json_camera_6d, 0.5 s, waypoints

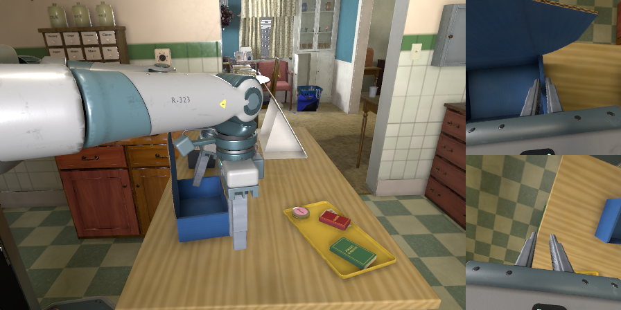R 9 151 546, 3 92 39, -17 -38 91, 29. L -123 87 982, -31 88 35, -21 -42 88, 12. Base. Camera 523, -3 -92 -39
{"right": {"position": [0.009, 0.151, 0.546], "rotation": [-0.985, 0.091, -0.145, -0.169, -0.379, 0.910], "gripper": 0.029}, "left": {"position": [-0.123, 0.087, 0.982], "rotation": [-0.928, -0.203, -0.314, -0.207, -0.421, 0.883], "gripper": 0.012}, "base": [0.000, 0.000, 0.000]}

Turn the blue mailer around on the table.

{"right": {"position": [0.009, 0.151, 0.546], "rotation": [-0.985, 0.091, -0.145, -0.169, -0.379, 0.910], "gripper": 0.029}, "left": {"position": [-0.145, 0.088, 0.984], "rotation": [-0.730, -0.057, -0.681, -0.630, -0.329, 0.703], "gripper": 0.007}, "base": [0.000, 0.000, 0.000]}
